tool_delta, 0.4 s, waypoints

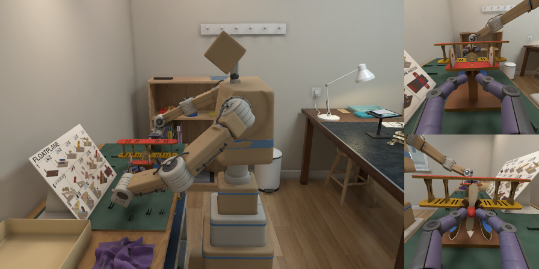R -275 563 1539, -3 0 -100, -100 1 3, 12, tips 0 -15 146, 0 14 146. L -285 559 1221, 3 0 100, 100 0 -3, 13, tips 0 15 146, 0 -15 147. Base. Camera 667, 0 31 95, 100 1 0

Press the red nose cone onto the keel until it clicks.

R500500497500500500488t500505498i500492497 L500500500500500500501t500500500i500500500
